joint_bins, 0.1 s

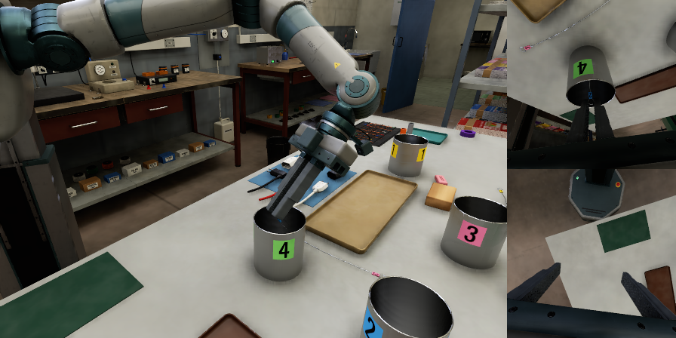R joints 105 13 -83 100 -74 97 -91, 521 28 1153, 0 0 -100, 0 100 0, 128. L joints -36 107 0 79 -24 71 61, 460 580 954, 4 -64 -77, 100 6 0, 11. Torso joints 731. Base. Camera 893 351 1269, -83 35 -43, 39 92 -1

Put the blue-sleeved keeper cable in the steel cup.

128 128 128 128 128 128 128 255 136 128 121 133 125 122 134 19 128 128 128 128
